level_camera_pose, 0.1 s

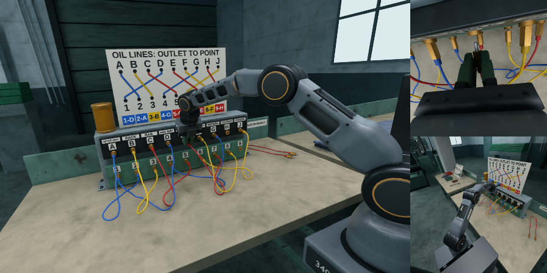R -89 276 825, -17 91 37, 92 0 40, 13. Base. Camera 452, -2 30 95, 100 5 0
R478569456483591537592500540013 B500500500

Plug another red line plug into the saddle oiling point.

R478569456483591538592501539000
